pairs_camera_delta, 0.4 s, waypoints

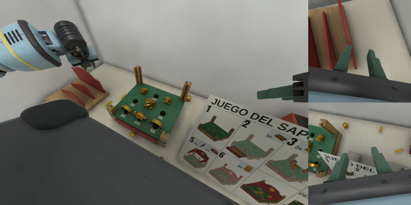R 294 -18 247, 3 5 100, 100 4 -3, 49. L -344 -192 545, -31 13 94, 85 -42 33, 34. Base. Camera 509, 0 -62 -78

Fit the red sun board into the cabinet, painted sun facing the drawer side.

R: position x=+0 y=+0 z=+0 | L: position x=-49 y=-12 z=+14 rotation rx=+0.4 ry=-13.9 rz=-18.1 | base forward=+0 left=+0 turn_left=+0.0
